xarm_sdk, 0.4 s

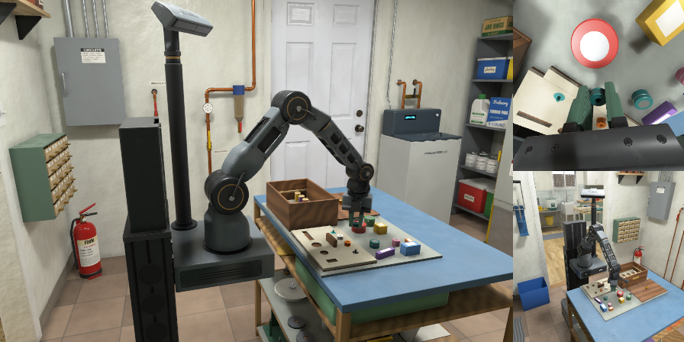R 523 32 65, 0 0 -100, 79 -61 0, 20. Base. Camera -107 -965 561, 25 93 -26, 96 -26 -1
arm.set_servo_cartesian([522.5, 32.2, 64.7, 179.8, -0.1, 52.5])
arm.set_gripper_position(180)
base.move(0.0, 0.0, 0.0)

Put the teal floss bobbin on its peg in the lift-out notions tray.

arm.set_servo_cartesian([459.1, 58.0, 58.8, 179.9, 0.0, 41.6])
arm.set_gripper_position(0)
